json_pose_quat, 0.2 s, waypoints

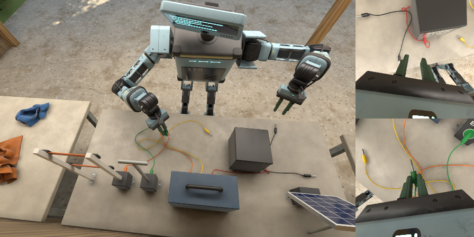R 502 -194 124, 28 32 -91, 76 -65 0, 13. L 391 383 233, 32 -15 -94, -40 -92 1, 31. Base. Camera 919 -63 997, -50 -7 -86, -9 100 -2
{"right": {"position": [0.502, -0.194, 0.124], "rotation": [0.088, -0.888, -0.406, -0.197], "gripper": 0.013}, "left": {"position": [0.391, 0.383, 0.233], "rotation": [0.041, 0.963, -0.201, 0.173], "gripper": 0.031}, "base": [0.000, 0.000, 0.000]}

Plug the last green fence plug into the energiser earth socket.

{"right": {"position": [0.518, -0.176, 0.121], "rotation": [0.071, -0.918, -0.332, -0.203], "gripper": 0.000}}
